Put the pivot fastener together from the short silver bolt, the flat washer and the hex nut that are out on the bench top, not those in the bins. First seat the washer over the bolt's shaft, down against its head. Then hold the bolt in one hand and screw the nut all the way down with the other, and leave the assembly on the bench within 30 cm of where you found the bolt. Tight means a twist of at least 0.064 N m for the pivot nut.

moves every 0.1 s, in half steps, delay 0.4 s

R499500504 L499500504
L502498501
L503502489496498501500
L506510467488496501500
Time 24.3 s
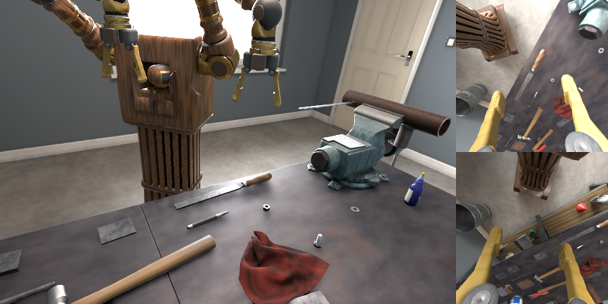C527 R430544438500600500596500472100e366487479 L523552425500600501596501472100e478464478

L511518441480490503500
L516526411470484504500e545514443
L520530385462478506500e561516434
L525534359453468508500e578522428
L535534340445458512500e589528423
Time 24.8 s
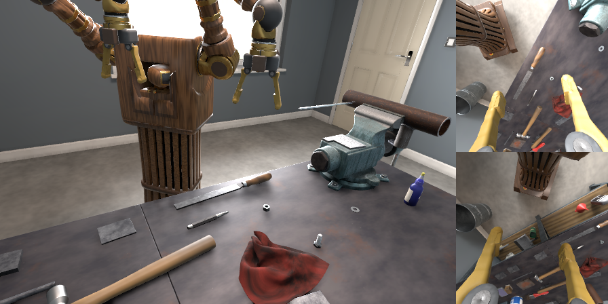C527 R430544438500600500596500472100e366487479 L524554421499600497597500474100e480464477

L548534326438444516500e602538417
L565530324435432519500e613548417
L588528330433418522500e621560417
L615526346434402525500e626570421
L643528376439388528500
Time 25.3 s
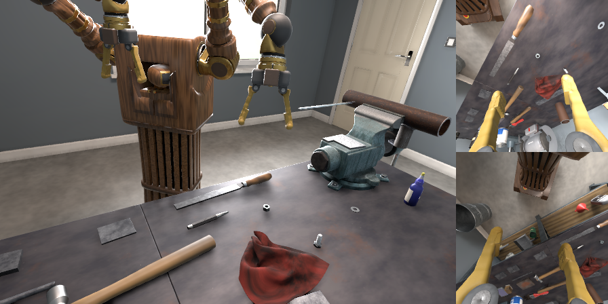C527 R430544438500600500596500472100e366487479 L528560397497596471600501492100e492465470

L669536412444376531500
L687546455452368531500e627600448
L695554496459364533500e621606458
L694564538469362533500e602608463
L683576574478362533500e589608470
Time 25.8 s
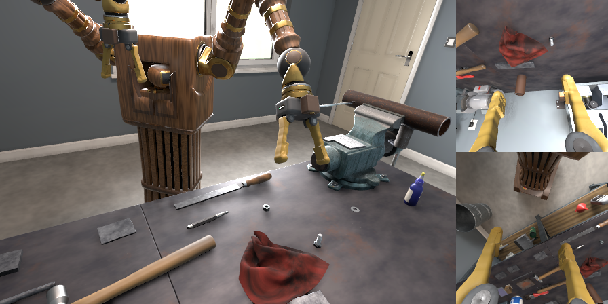C527 R430544438500600500596500472100e366487479 L547566365512577437586523545100e516473459

L662584606488366532500e581606479
L635590630496374532500e577604488
L605586642502384531500e569596494
L577580643508396529500e557590497
L551570633511410526500e545580497
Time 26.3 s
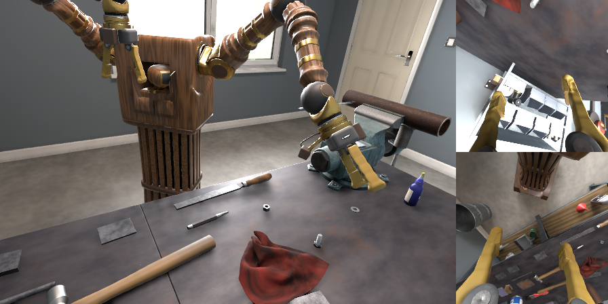C527 R430544438500600500596500472100e366487479 L582578366551570450514551585100e542489455

L533556618512426524500e534570497
L519542596511442520500
L510526572508458514500
L504514547506474509500
hold
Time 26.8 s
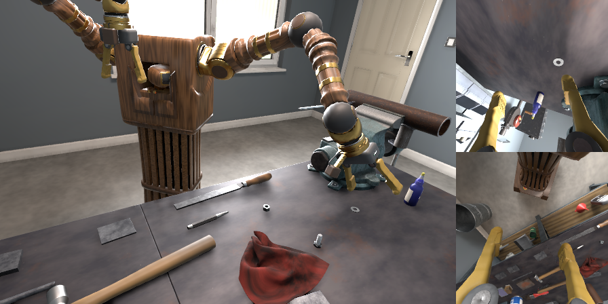C527 R430544438500600500596500472100e366488479 L600594390556582494444544570100e558505459

hold
hold
hold
hold
hold
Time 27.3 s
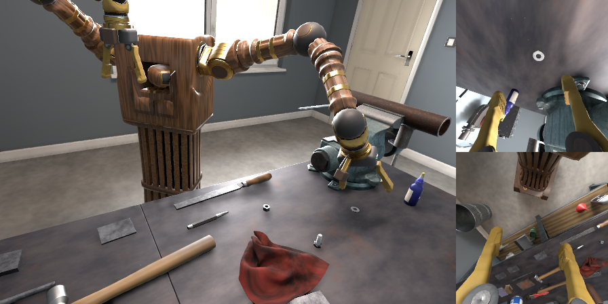C527 R430544438500600500596500472100e366488479 L602600401549587510426535557100e563511461

hold
L500492508
hold
hold
hold
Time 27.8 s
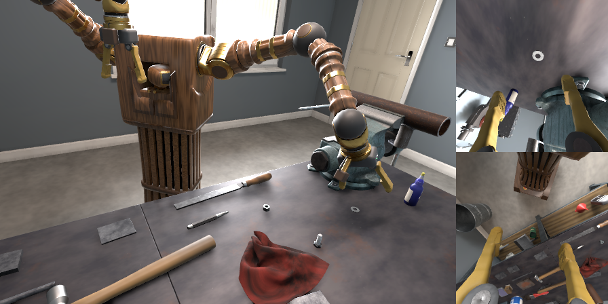C527 R430544438500600500596500472100e366487479 L602600401549587511425535557100e563511461

L502494508
hold
hold
R494500500 L501502504498500499460
R486502495 L499510498498500499460
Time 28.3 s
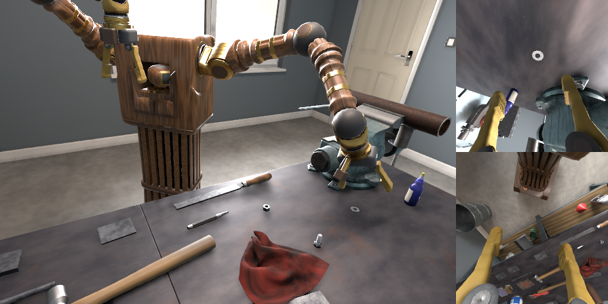C527 R430544438500600500596500472100e366487479 L602600401549587511426535557100e563511461

R477504490 L498520492500500500460
R467506486 L497526488500500500460
R457510478 L496532486500500500460
R448512474 L497534488500500500464
R442512470 L498532492
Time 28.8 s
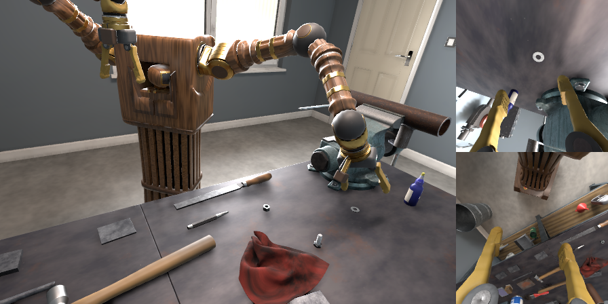C527 R429544437500600500596500472100e366488479 L602601400549587510426536557079e562511461

R438514469 L499530496
R438514467 L500522500
R436514467 L501516502
R438514467 L499512504
R438514469 L500512506
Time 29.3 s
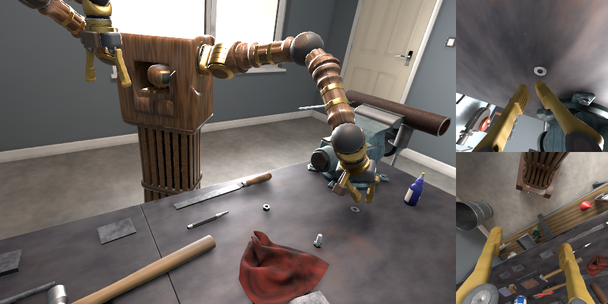C527 R420547432500600500596500472100e360490479 L601608397549587511425535557013e560517455

R440512470 L500508506
R446512475 L500506506
R455510479 L493502506
R464508481 L485502504
R474506486 L473502501
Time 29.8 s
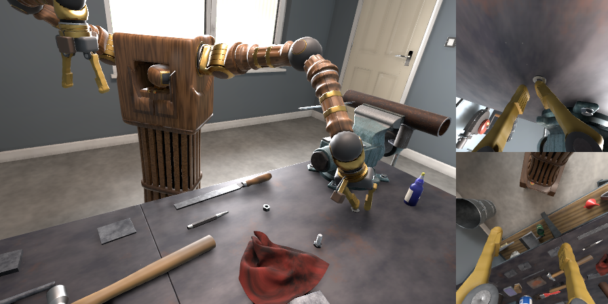C527 R407550425500600500596500472100e353494479 L601613396549587511425535557013e559520453

R479504491 L461500500
R486502495 L452502498
R493500496 L444502500
R498500499 L441502505
L440502514
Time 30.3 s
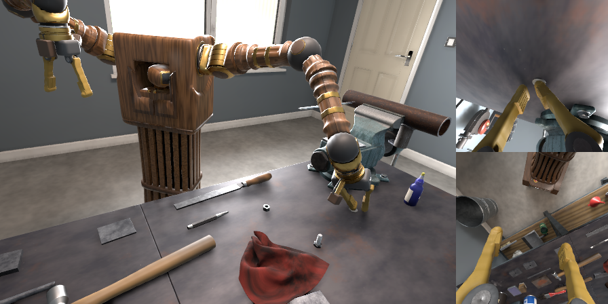C527 R399552421500600500596500472100e349497480 L598613395549587511426535557012e558520452

L442504523
L445504533
L449504542
L457504550500500500500
L463504557
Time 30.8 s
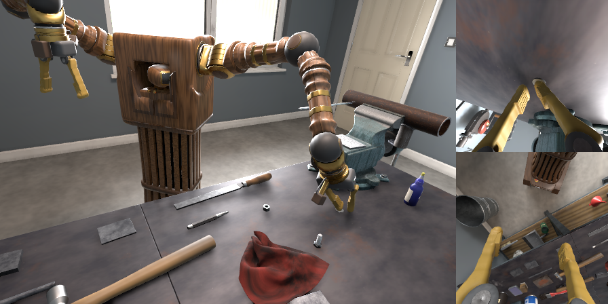C527 R397552420500600500596500472100e349498480 L588613395549586511426535557012e555517450

L469506562
L473506563
L474506565
L474506567
L474508567
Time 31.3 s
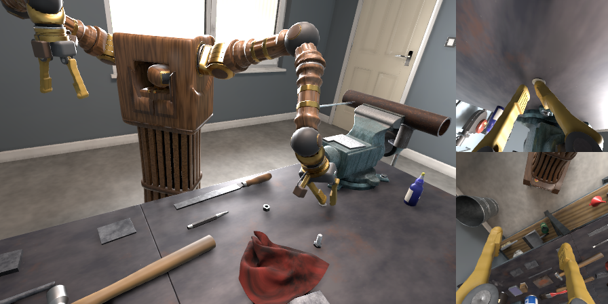C527 R397552420500600500596500472100e349498480 L579613402549587510426536557012e555511452

L474508567
L474508567
L476508566
L476508566
L475510569
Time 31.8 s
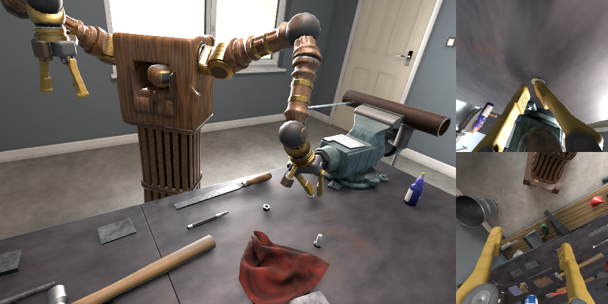C527 R397552420500600500596500472100e349498480 L572613413549587509426536557011e556504456

L475510569
L475510569
R503498503 L475510569
L475512569
L475512569
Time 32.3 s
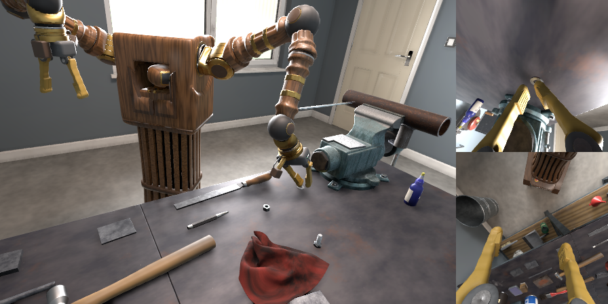C527 R397552420500600500596500472100e349498480 L567613423549587509426536557011e555501458

L475512569
L475512569
L477512564
L481512561502500501500
L486512549
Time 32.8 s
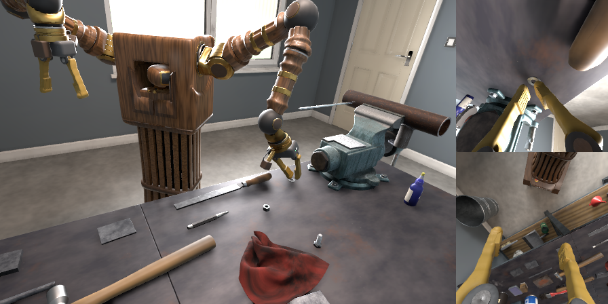C527 R397552420500600500596500472100e349498480 L561613435549586510426536557011e554497460

L491512537
hold
hold
hold
hold
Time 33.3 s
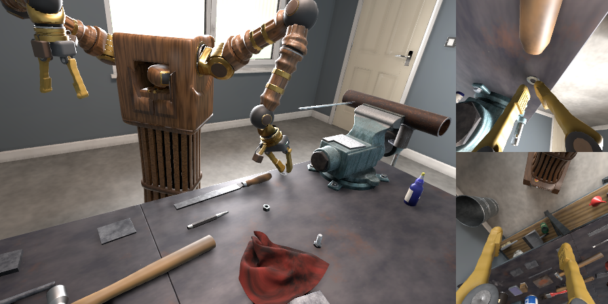C527 R397552420500600500596500472100e349498480 L557613443549587509426536557011e554495461

hold
hold
hold
R505498505
R506498507
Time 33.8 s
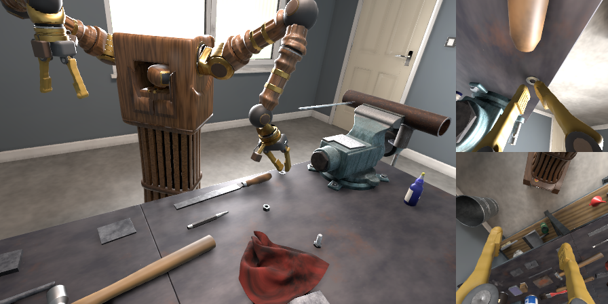C527 R397552420500600500596500472100e349498480 L557613444549587510426536557011e554495461

hold
hold
R503498503
hold
hold
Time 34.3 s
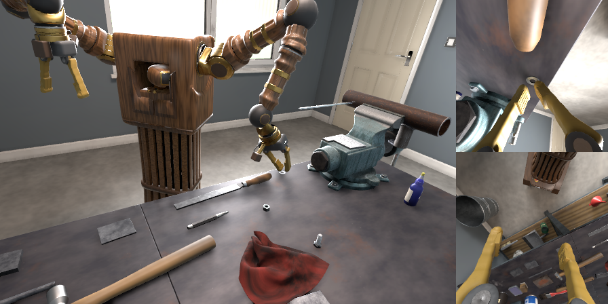C527 R398552420500600500596500472100e349498480 L557613444549587510426536557011e554495461

L503506505
L503502503
L504496501
L506492498
L509492494
L512494491
L511498493
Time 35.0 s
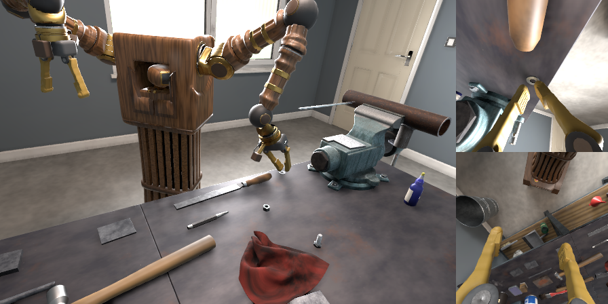C527 R398552420500600500596500472100e349497480 L557613444549587510426535557012e553495461

L507504496
L506510500
L505512503
L503510503
hold
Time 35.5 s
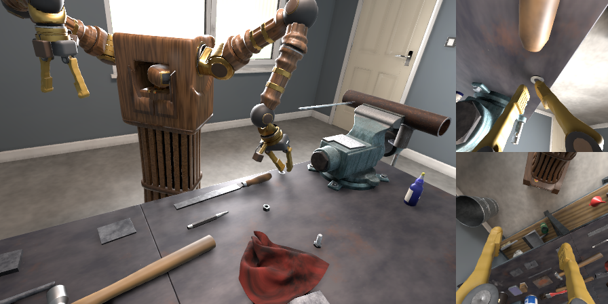C527 R398552420500600500596500472100e349497480 L558612442549587511426535557013e553494461

L502510506
L501510510
L498510515
L495508520
L492508525
L491508527
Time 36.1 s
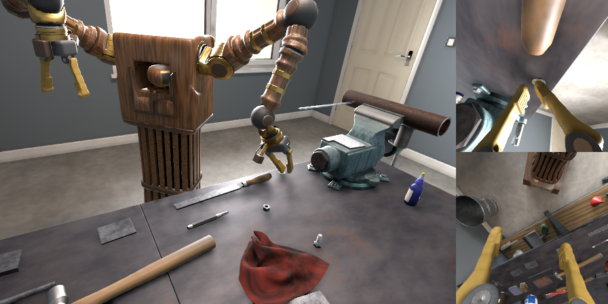C527 R398552420500600500596500472100e349497480 L558613442549586511426535557012e553495460

L492510525
L495510522
hold
hold
hold
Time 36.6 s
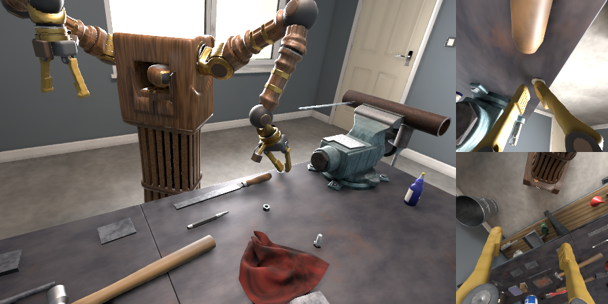C527 R398552420500600500596500472100e349497480 L557613444549587510426536557011e553495461

hold
L500510515
L499510519
L495510522
L496510524
L497510521
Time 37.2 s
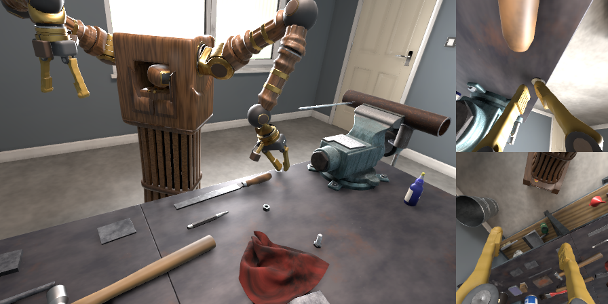C527 R398552420500600500596500472100e349497480 L556613445549586510426536557011e553495461

L499510519
hold
hold
L502506508
L503502503
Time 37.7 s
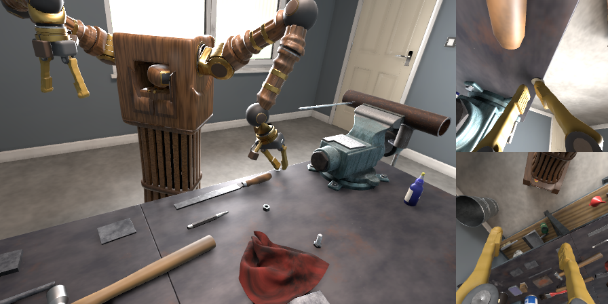C527 R398552420500600500596500472100e349497480 L555613447549586510426536557011e553495461

L502496501
L502492501
L502488501
L503484503499500498500
L502484506497496495500
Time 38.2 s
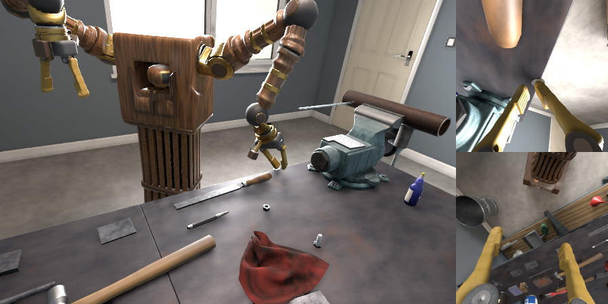C527 R398552420500600500596500472100e349497480 L554613448549587511426535557012e553495461

L500486508495490487500
L499486513492482479500
L500484516490476470500
L499482519485470458500
L497482521480466447500
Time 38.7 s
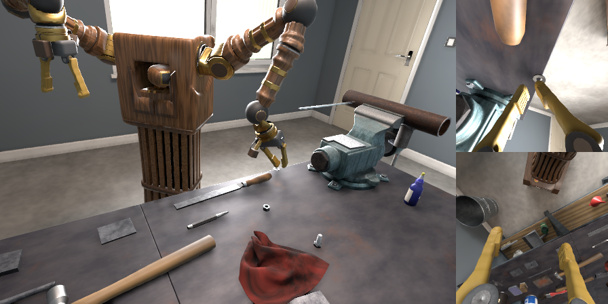C527 R398552420500600500596500472100e349497480 L554610448551586510425537555013e552493461

L496484524473472437500
L494488524465484429500
L492492523456504427500
L489498520450524426500
L488504518445544432500
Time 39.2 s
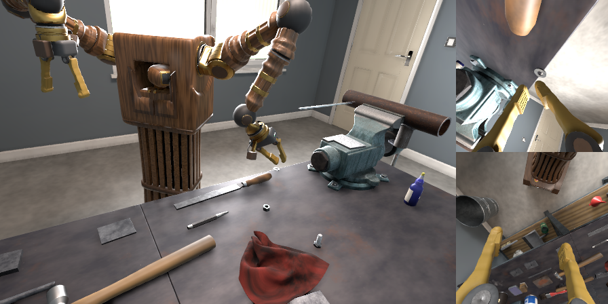C527 R398552420500600500596500472100e349497480 L554608450567572514429559538013e547497453

Re514516482 L485510514444560438500e313706425
L484516510449572449500e292722465
L484520508458582457500e283726507
L485522506469584469500e298714551
L486526502480582480500e325690583
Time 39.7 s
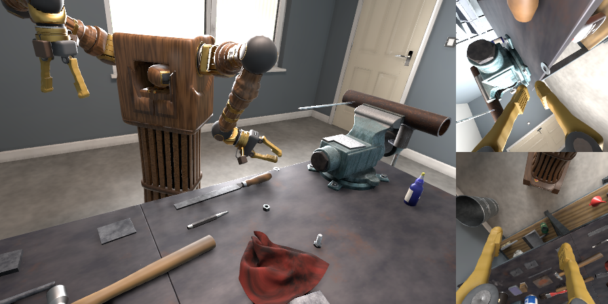C527 R398552420500600500596500472100e349497480 L552606453594532489470594517013e523519431

L487526499489574490500e362656596
L491526496495566497500e408622590
L493522498498554499500e452590570
L497520497500544500500e480562551
L499516498500532500500e487542537
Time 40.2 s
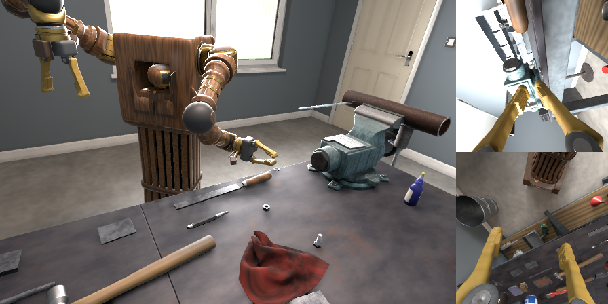C527 R398552420500600500596500472100e349497480 L550610453578501437499600501013e486564432

L501514498500524500500e485526529
L502510499e476512521
L500508500e472500513
Le474492505
L501502502
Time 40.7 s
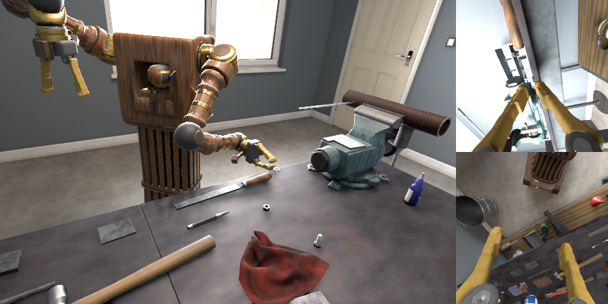C527 R398552420500600500596500472100e349497480 L548614452553500415500600499013e476586448

hold
hold
hold
hold
L503500503
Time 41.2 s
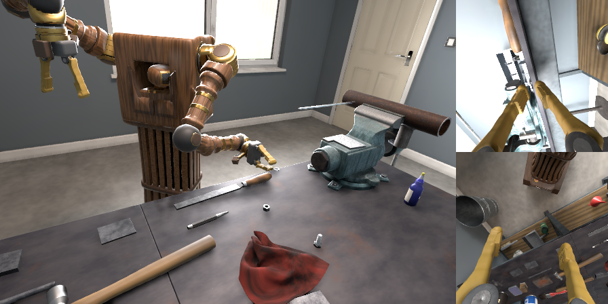C527 R398552420500600500596500472100e349497480 L548615451549500413500600499013e474590452

L503500505
hold
hold
hold
L503498497500500500496
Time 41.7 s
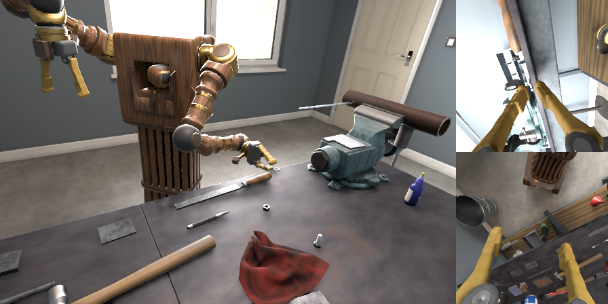C527 R398552420500600500596500472100e349497480 L548615452549500413500600499013e474590452

L508498490
L511498485
L510498483
L507498488502498499500
L504498493
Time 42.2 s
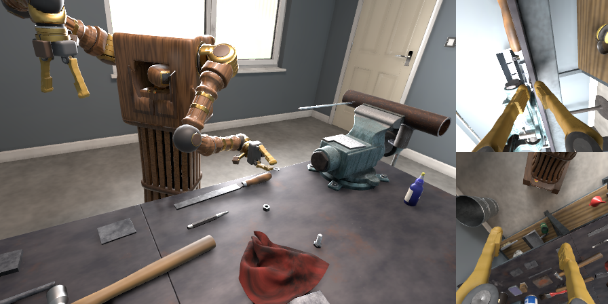C527 R398552420500600500596500472100e349497480 L549615451549500413500600499008e474590452

L503498497
L502500499500500500500
hold
hold
hold
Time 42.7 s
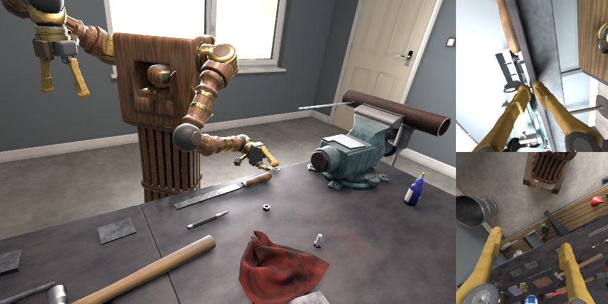C527 R398552420500600500596500472100e349497480 L550615448549500413500600500008e475588451

L501500504500500500492
hold
hold
hold
hold
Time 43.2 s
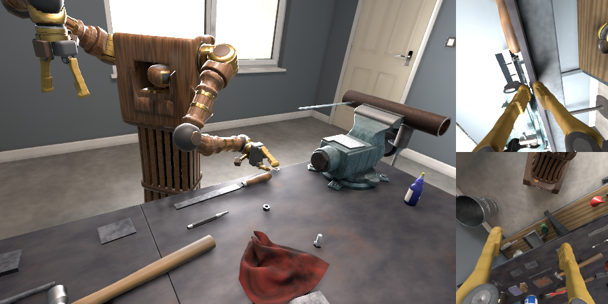C527 R398552420500600500596500472100e349497480 L550615448549500413500600500007e475588450

hold
hold
hold
L501488502
L502476501
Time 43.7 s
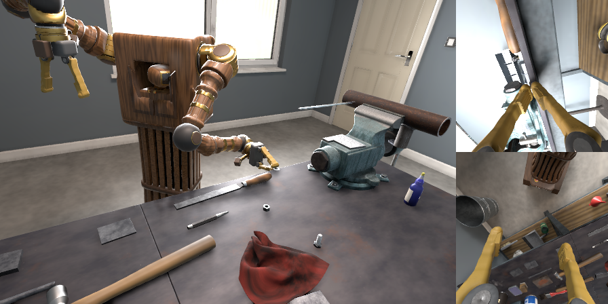C527 R398552420500600500596500472100e349497480 L550615448549500413501600500001e475588450

L502456493
L506442484
L513432462
L518430442
L523432413501500502500e473406451
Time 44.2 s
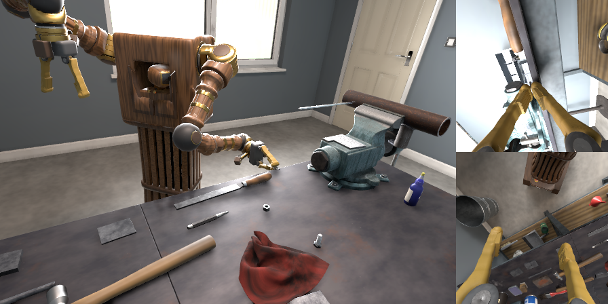C527 R398552420500600500596500472100e349497480 L550613448549500413500600501001e474588450

L525438390505502505500e478380440
L522452372512502507500e492348430
L517466361519504509500e502326429
L511482354524506512500e509316440
L506492350527506516500
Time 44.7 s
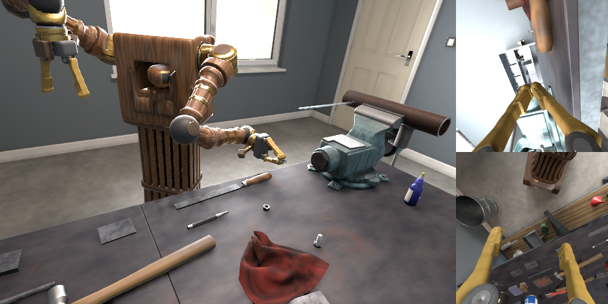C527 R398552420500600500596500472100e349497480 L553601437549501413500600501001e474579443

L502498349529508515500
Re514516482 L502500349529508515500e484382496
L500500349529506515500e490402501
L502500351526506512500e496422501
L505504362519504509500e506450498
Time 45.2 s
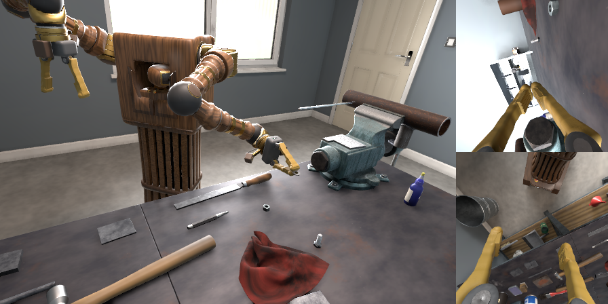C527 R398552420500600500596500472100e349497480 L556596409547515413493599513001e476550431

L509510376514502507500e515480496
L512518398
L513524416
L513526439
L512524458
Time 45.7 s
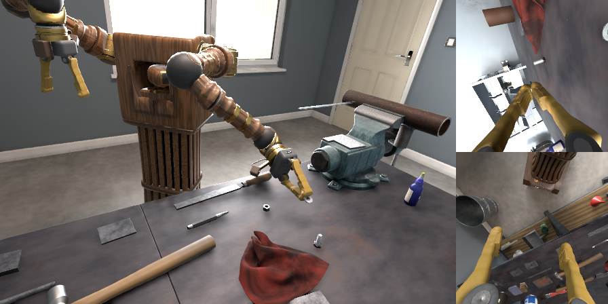C527 R398552420500600500596500472100e349497480 L556597380541533415485594530001e476531430

L510520475
L507512488
L505508495
L502502499
hold
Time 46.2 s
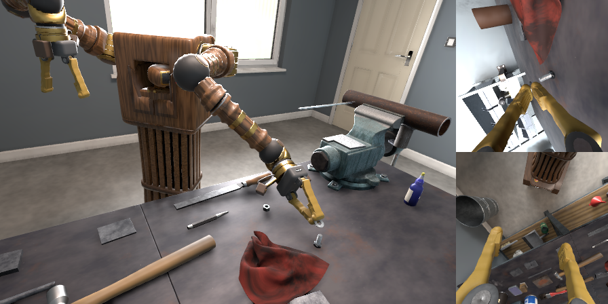C527 R398552420500600500596500472100e349497480 L559601365540536416484593532001e481532428

hold
L502504501
L504508499
L503514497
L501512498
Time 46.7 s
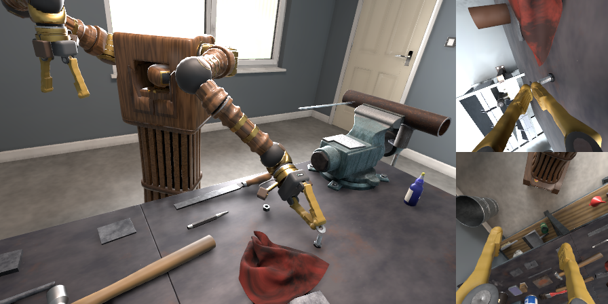C527 R398552420500600500596500472100e349497480 L559603363540536416484593532001e482534428

L502510499
hold
L501502504
L501500504
hold
